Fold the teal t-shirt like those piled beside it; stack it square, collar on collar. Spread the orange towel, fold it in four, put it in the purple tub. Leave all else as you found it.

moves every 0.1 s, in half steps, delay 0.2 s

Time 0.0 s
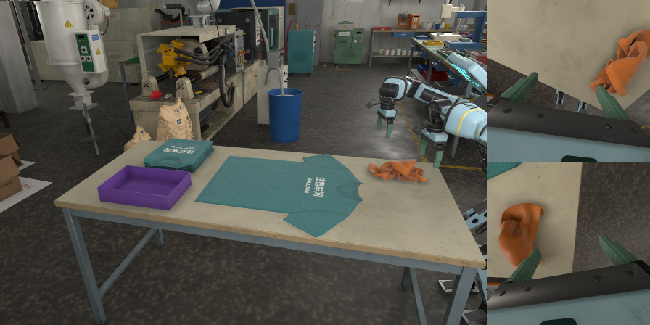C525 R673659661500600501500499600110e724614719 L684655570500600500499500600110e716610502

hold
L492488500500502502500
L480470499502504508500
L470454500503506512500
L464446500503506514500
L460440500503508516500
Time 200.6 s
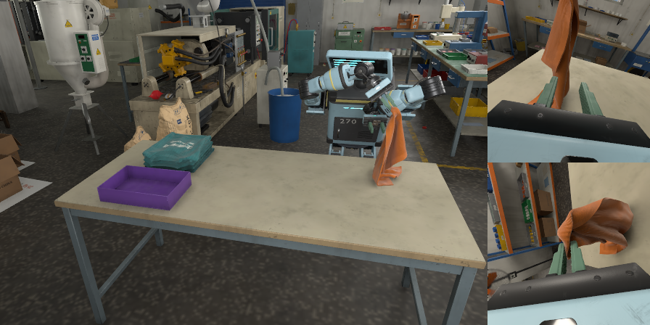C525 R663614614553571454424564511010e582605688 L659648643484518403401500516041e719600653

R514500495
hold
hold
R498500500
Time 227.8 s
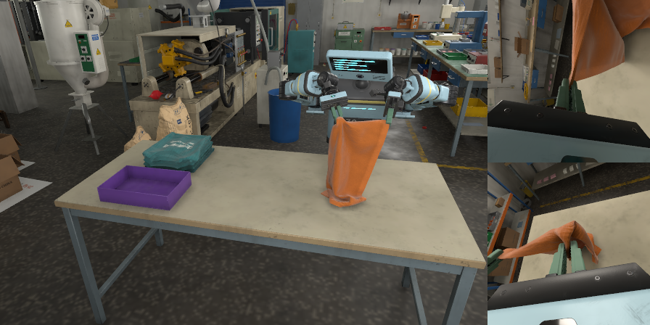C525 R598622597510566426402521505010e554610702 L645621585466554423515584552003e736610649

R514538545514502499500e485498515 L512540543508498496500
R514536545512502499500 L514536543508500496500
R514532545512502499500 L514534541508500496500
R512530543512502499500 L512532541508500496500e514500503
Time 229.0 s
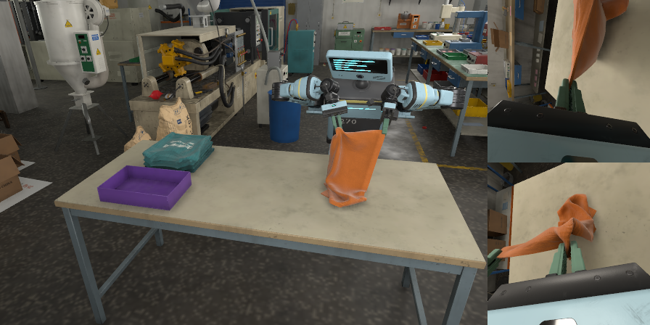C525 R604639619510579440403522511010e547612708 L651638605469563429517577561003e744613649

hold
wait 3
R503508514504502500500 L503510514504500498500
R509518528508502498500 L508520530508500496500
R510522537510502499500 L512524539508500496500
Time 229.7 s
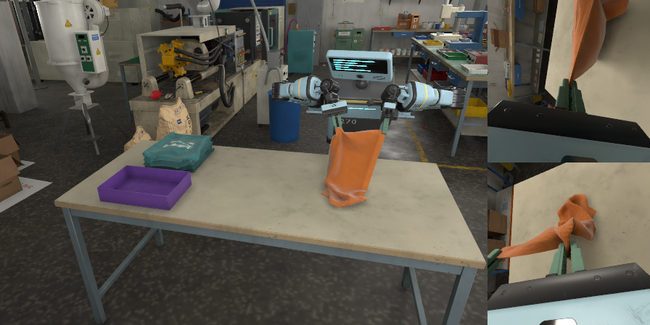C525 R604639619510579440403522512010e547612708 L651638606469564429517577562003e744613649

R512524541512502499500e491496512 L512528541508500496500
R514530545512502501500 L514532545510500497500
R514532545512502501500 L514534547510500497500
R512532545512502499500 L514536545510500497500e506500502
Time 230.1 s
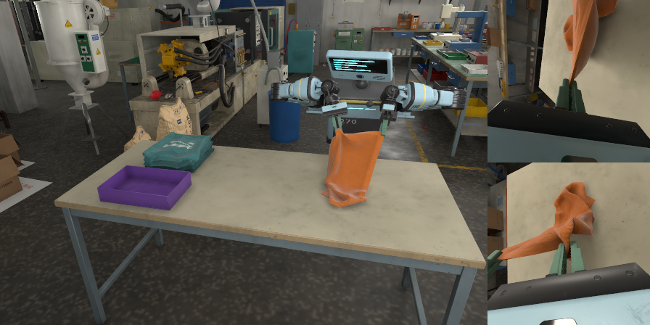C525 R607644627511583446403522514010e545612710 L654644614471568433519573566003e746614650

R514534547514502499500 L514540547510500497500
R514538547514502499500 L514540549510500497500
R514540547514502499500 L516542547512500495500
R514542547514502499500 L514544545512500495500
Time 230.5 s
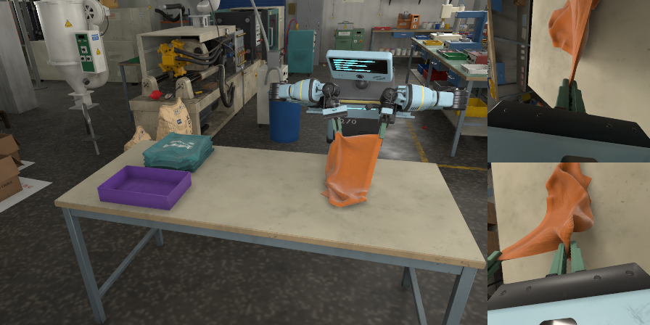C525 R610651638510588454404521517010e544614711 L656652625472573438520567571003e748616650

R514542545514502499500e498502502 L514546545512500495500
R512544545514502501500 L514548545512500495500
R512544543514502501500 L514546545512500497500
R512548543514502501500 L512548545514500495500
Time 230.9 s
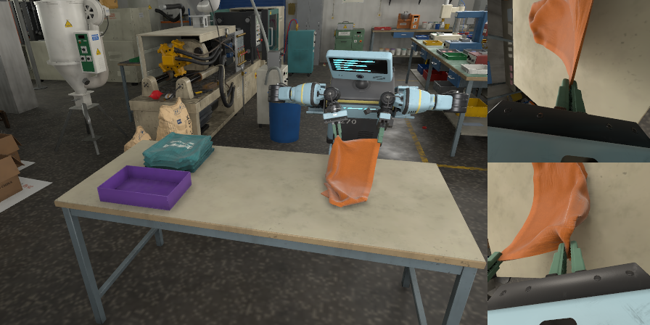C525 R612660648511592463404520521010e542615711 L659662635475579445522560577003e748619649

R512548541514500501500 L512550541514498495500
R512546539512500499500 L512550539514498495500e494516496
R512548537512502499500 L512550539514500495500e498514496
R510548535512502501500 L510548537512500497500
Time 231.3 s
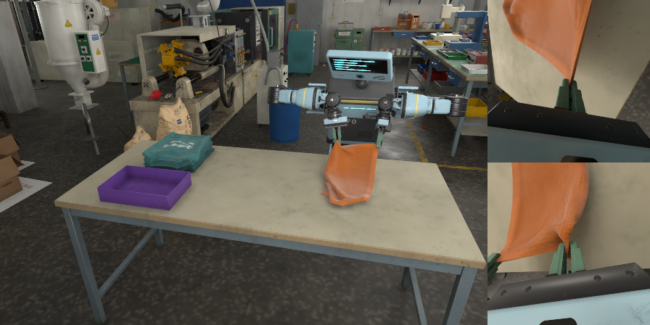C525 R615671657510595472404517523010e542619711 L662673644478585452523552582003e747623648

R508546534512500501500 L510546535512500497500
R508544530512500501500 L508546530512500497500
R509542526510502501500 L507544528512500497500
R507540524510502501500e500514494 L507540526510500497500
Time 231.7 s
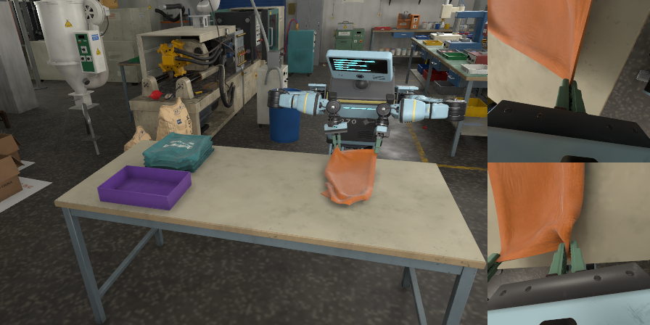C525 R617681665511597480404516525010e542624709 L664683652481590460525544587003e746628647

R505534522508502500500e500508496 L507534522508500496500
R503520514 L503520512
R502506504502500500500
hold
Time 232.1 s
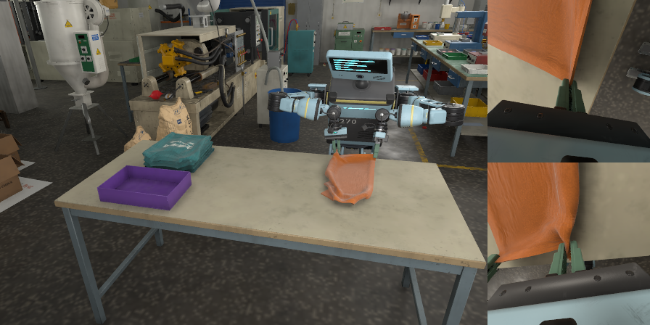C525 R619689670511599486405514526010e542626708 L666691657483593466526537589003e745632646

L502500500
R500500500500500500510
R500500500500500500506
hold
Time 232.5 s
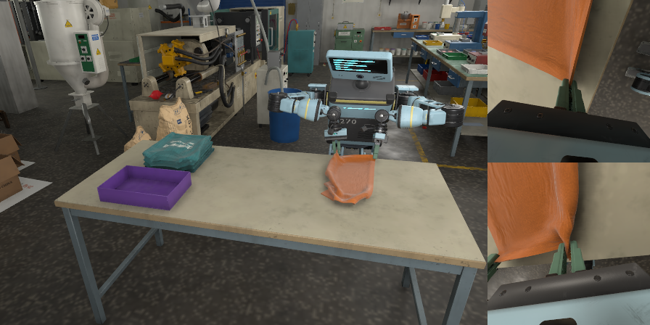C525 R619689670511599487405514526010e542626708 L666692657483593466526537589003e746632646

hold
R500500500500500502515
hold
hold
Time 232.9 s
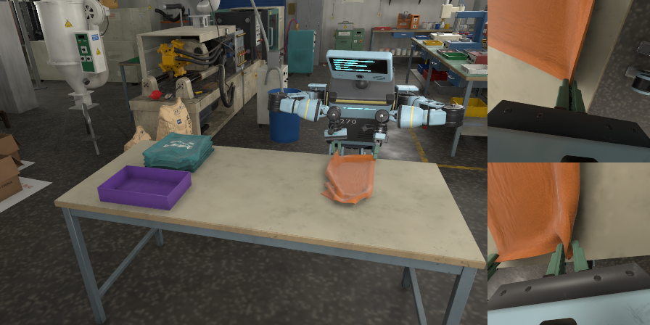C525 R619689670511599487405514526016e543626708 L666692657483593466526537589003e746632646

hold
R500500500500500500515
hold
hold
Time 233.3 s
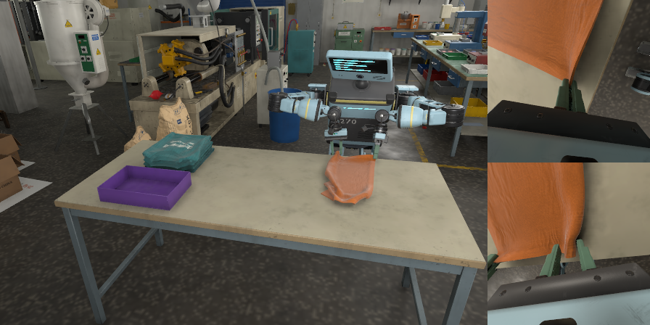C525 R619689670510599487404513526038e543626708 L666692657483593466526537589003e746632646

hold
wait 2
R492482508496500496500
R481464517494498494500
R475454523492498494500
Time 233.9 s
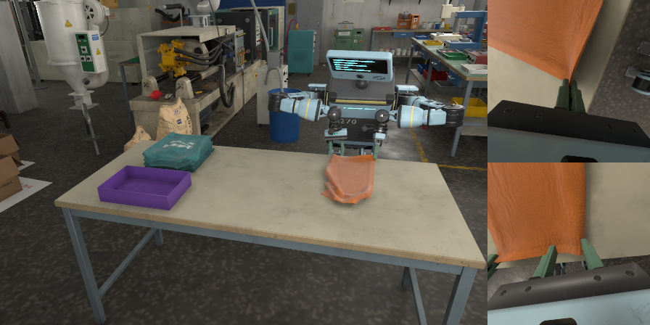C525 R618688671511598486405515526046e541626709 L666692657483593466526537589003e746632646

R475452525492498494500
R475448525492498494500
R475448525492498494500
R477454523494498494500e473486555
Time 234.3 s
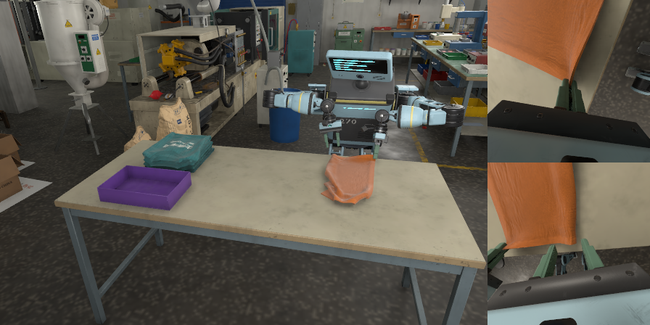C525 R613677676517597480405521523046e534623721 L666692657483593466526537589003e746632646

R479462519496500494500
R487476511
hold
R502500500500498500500
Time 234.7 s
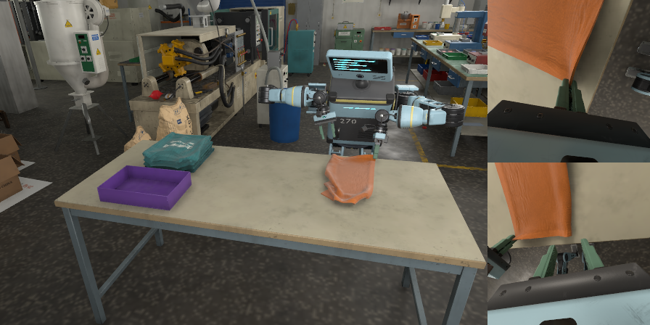C525 R608669680521595477406526522046e530621730 L666692657483593466526537589003e746632646

hold
hold
L506488494502502500500
L515476489502504502500
